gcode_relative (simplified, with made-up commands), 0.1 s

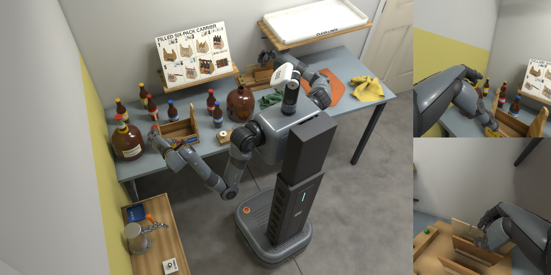R 748 -369 105, 13 39 -91, 96 -28 2, 20, tips 17 28 124, 25 66 125, 6 63 123, -13 40 66. L 311 514 334, 70 -46 -55, -69 -64 -34, 96, tips 17 13 122, 29 -106 123, 6 -107 125, -18 -107 121. Base. Camera -724 772 1565, 58 -27 -77, -48 -87 -6

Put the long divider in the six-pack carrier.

T1 G91 G1 X0.0 Y0.0 Z0.0 A0.0 B0.0 C0.0 S11.6
T1 M100 (thumb) 0.0 1.4 0.0
T1 M100 (index) 0.0 -1.3 0.0
T1 M100 (middle) 0.0 -1.9 -0.5
